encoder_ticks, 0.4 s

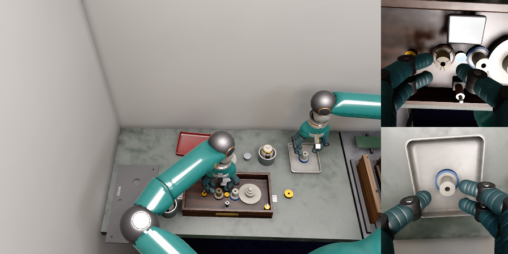R joints 128 85 -81 113 106 -90 -5, 484 -247 859, -1 1 -100, 49 87 0, 31, tips 0 -24 145, 12 24 146, -12 24 146. L joints 135 59 -83 104 -72 89 -46, 493 84 867, 0 0 -100, -50 -87 0, 25, tips 0 22 146, 12 -21 147, -12 -21 146. Torso joints 294. Base. Camera -27 391 1963, 56 -24 -79, -45 -89 -4
3499,3015,1132,3331,3260,1019,1996,31,0,-24,145,12,24,146,-12,24,146,3587,2719,1102,3233,1224,3058,1527,25,0,22,146,12,-21,147,-12,-21,146,294,0,0,2048

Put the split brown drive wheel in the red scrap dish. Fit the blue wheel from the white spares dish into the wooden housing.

3473,3014,1126,3349,3238,1047,2007,22,0,-20,145,12,21,146,-12,21,146,3561,2717,1095,3242,1206,3038,1531,26,0,21,146,12,-21,147,-12,-21,146,294,0,0,2048
